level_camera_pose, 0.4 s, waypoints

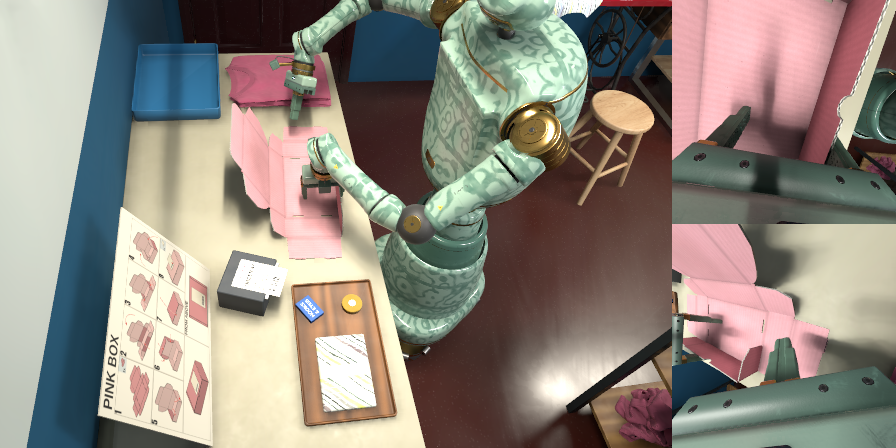R -24 1041 1198, -13 84 -52, -47 41 78, 0. L 70 1104 954, 6 98 20, 99 -8 11, 90. Base. Camera 1123, 8 79 61, 100 -10 0
R494760549487584448453541578000 L517776489506598520599492511090 B500500500

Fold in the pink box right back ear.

R473771548487571431457559568000 L518778489509597520599489511090
